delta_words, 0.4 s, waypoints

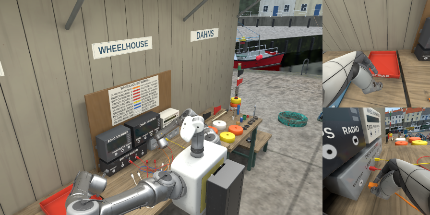R -50 1121 1764, -48 76 43, 66 0 75, 3, tips 16 36 134, 17 61 135, 7 49 66, -11 47 59. L -398 916 975, 12 91 41, 97 -1 -26, 16, tips 15 -28 134, 16 -74 136, 6 -47 80, -11 -43 71. Base. Camera 1168, -1 38 92, 100 3 0

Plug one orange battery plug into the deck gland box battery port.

R left 1 close 3t500518494i503483493m500500501r500499501 L right 0 close 1t500500500i500500500m500500500r500500500 B500500500
